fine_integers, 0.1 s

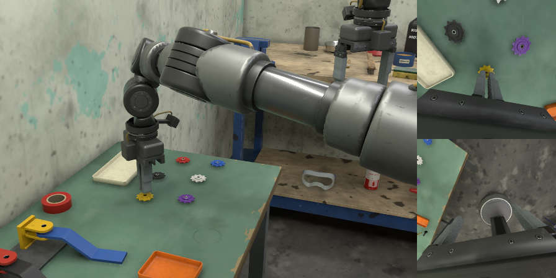R 455 46 267, 0 0 -100, 0 -100 0, 110. L 638 464 31, 0 0 -100, -99 -11 0, 7. Camera -227 740 523, 82 -41 -39, -44 -90 1
45463,4649,26658,31410,0,-2,11000,63768,46353,3132,23351,-20979,30,747

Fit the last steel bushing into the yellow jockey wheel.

45479,4679,26646,31410,-1,-9,11000,63783,46376,2501,23335,-20982,50,650
